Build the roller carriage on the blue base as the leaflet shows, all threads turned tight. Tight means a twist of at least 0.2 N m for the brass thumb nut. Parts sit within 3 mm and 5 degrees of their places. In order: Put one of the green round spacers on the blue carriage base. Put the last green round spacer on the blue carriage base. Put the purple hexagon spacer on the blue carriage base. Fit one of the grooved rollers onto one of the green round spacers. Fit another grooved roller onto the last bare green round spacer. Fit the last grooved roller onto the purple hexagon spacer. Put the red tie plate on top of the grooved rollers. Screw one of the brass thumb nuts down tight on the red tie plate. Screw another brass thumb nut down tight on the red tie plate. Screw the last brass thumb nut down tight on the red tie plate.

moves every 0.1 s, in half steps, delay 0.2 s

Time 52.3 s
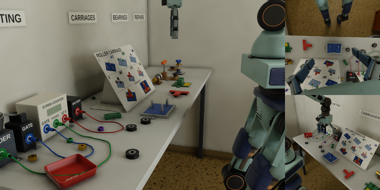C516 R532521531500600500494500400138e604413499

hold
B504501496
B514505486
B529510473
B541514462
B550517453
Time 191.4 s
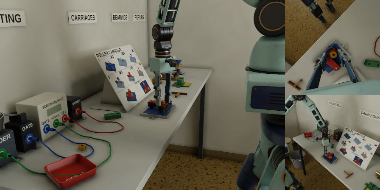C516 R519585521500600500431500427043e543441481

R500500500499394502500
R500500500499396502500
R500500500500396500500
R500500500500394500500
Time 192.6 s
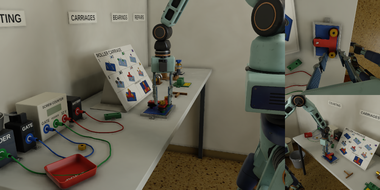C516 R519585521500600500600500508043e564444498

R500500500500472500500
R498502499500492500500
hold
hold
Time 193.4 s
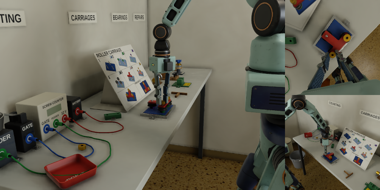C516 R519585521500600500585500552024e569446502

R504502502501606498500
R504502502499610497500
R504502502499610497500
R504502502501608498500
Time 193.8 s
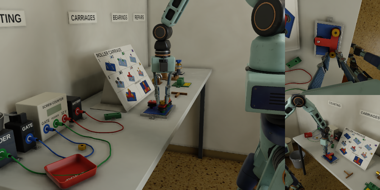C516 R519585521499600500600501494024e564443497

R504502502501610498500
R504504502499612497500
R503504503499610497500
R503504503499608497500
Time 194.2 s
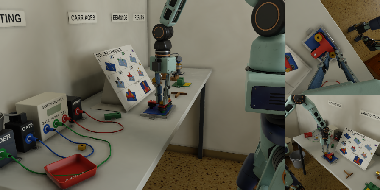C516 R519585521499600500565501424024e557442492

R503504503501608498500
R503504503501610498500
R505504504501610498500
R505504504501610498500e457506467
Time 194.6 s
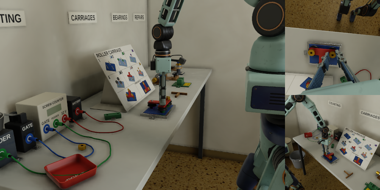C516 R518585521499600500490500400024e550441486

R505504504501608498500
R505504504501610498500
R507504505501608498500
R506504507501608498500
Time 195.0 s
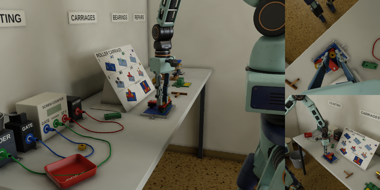C516 R518585520499600500421499438024e543441480

R507504505501610498500
R507504505502610496500
R507504505502610496500
R508504506503610497500
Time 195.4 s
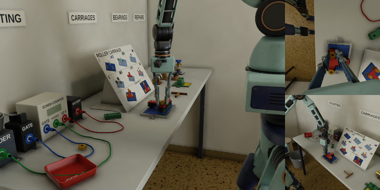C516 R518585520499600499401499513024e536443474

R508504506503610497500
R508504506502610496500
R508504506503610499500
R508504506503608497500
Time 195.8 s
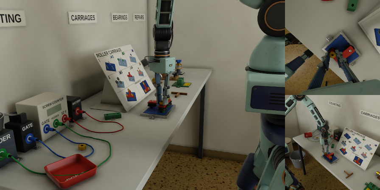C516 R517585520499600499440500580024e529446468

R508504506503610497500
R508504506503602497500
R509504504503564499500
R509504504502526496500
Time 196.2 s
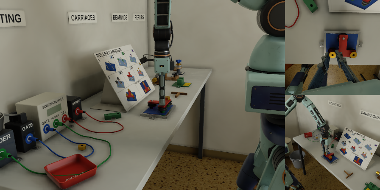C516 R517585520499600499526501597024e522452460

R509504504502506496500
hold
R509504504501500498519
R509504504501498498500
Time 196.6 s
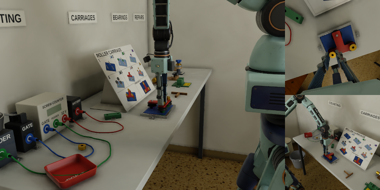C516 R517585520499600499544501590024e521453460

R509504504501494498500
R501500503501488498500
R497498501501476498500
R498500499500444500500
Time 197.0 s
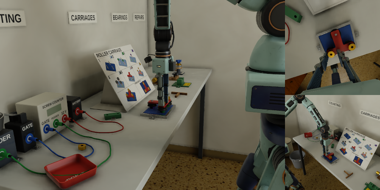C516 R518586520500600499542501591043e521453460

R500500500500412500500
R500500500500396500500
R498500499498394499500
R500500500498392499500
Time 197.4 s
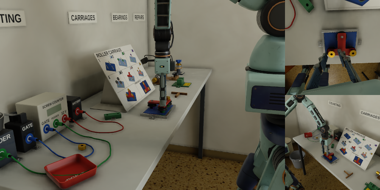C516 R518585521500600500502500600044e524450463

R499500502498394499500
R500500500498394499500
R500500500498392499500
R500500500497392501500
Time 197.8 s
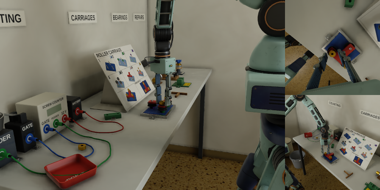C516 R518585521500600500430500572044e530446469

R500498500497394501500
R500500500500396500500
R498500499500394500500
R498500499500394500500
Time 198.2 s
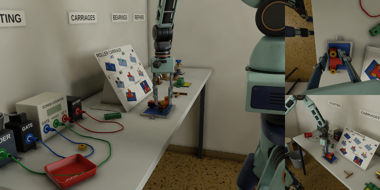C516 R519585521500600500400500499044e537443476

R500500500497394501500
R501500498498394499500e527496524
R499500502500394500500
R498500499500394500500
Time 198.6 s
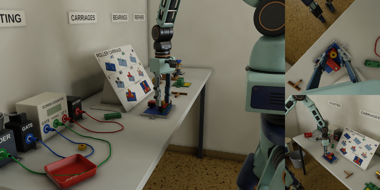C516 R519585521500600500431500427044e544442482

R500500500499394502500
R500500500497394501500
R500500500500394500500
R498500499500394500500
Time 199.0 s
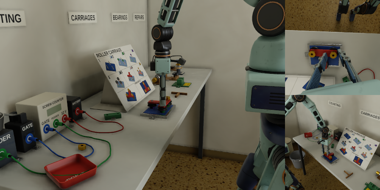C516 R519585521500600500504500400044e550441487

R501500498500394500500
R500500500500396500500
R501500498499394502500e528506522
R500500500499394502500
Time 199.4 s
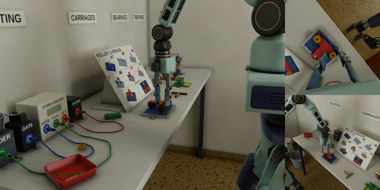C516 R519585521500600500581500442043e559443494

R500500500500396500500
R500498500500394500500
R500500500499402502470
R500500500499434502500
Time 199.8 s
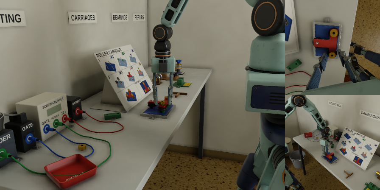C516 R519585521500600500600500508044e563444498

R500500500500472500500
R499500497500492500500
hold
hold
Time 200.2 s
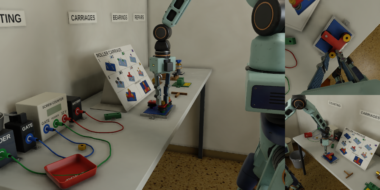C516 R519585521500600500583500556025e568446502

R504500502500518500500
R504500502500538500500
R504500502500568500500
R504502502501596498500
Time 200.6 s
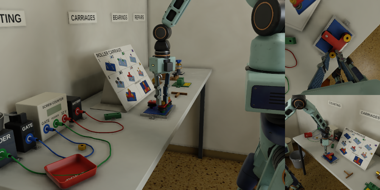C516 R519585521500600500585500553024e568446501

R504502502499608497500
R504502502499612497500
R504502502499612497500
R504502502501610498500
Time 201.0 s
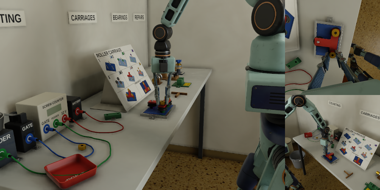C516 R519585521500600500600500493024e563443497

R504502502501612498500
R504502502499612497500
R503502503499612497500
R503502503499610497500
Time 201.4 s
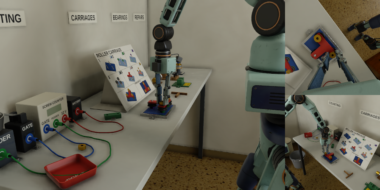C516 R519585521499600500563501422024e556442492

R503502503499610497500
R503502503501610498500
R503502503501612498500
R504502506501612498500
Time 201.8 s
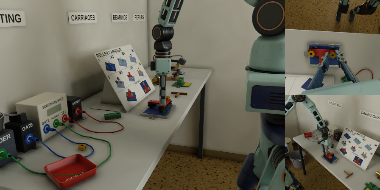C516 R518585520499600500487500401024e549441486

R504502506501612498500
R504502506501612498500
R506504507501610498500
R506504507503610497500
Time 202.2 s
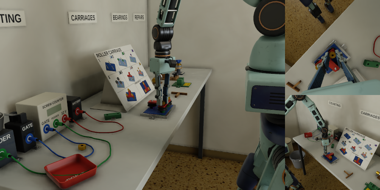C516 R518585520499600499418499443024e542442480

R506504507503610497500
R508504508502612496500
R508504508502612496500
R508504508503612497500
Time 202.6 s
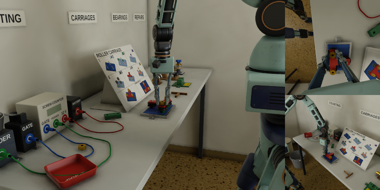C516 R518585520499600499402499520024e536444474

R508504506503614497500
R510504506503610497500
R510504506503610497500
R510504506503612497500
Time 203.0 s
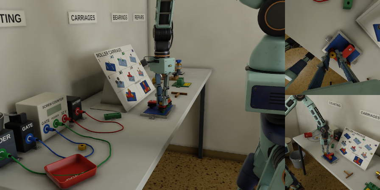C516 R517585520499600499449500586024e529447468

R511504505503612497500
R511504505503612497500
R509504504502610496500
R509504504502604496500
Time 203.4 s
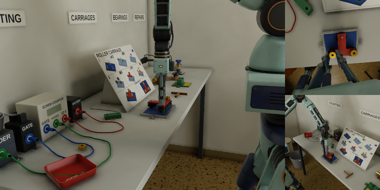C516 R517585520499600499528501596024e522451461

R509502504502564496500
R509502504502524496500
hold
hold
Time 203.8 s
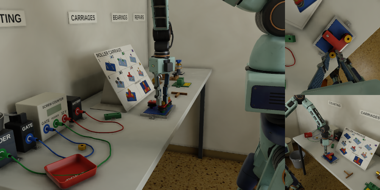C516 R517585520499600499582502558024e518456457

R509502504502498496519
R509502504502492496500
R506502502501486498500
R500502500501478498500
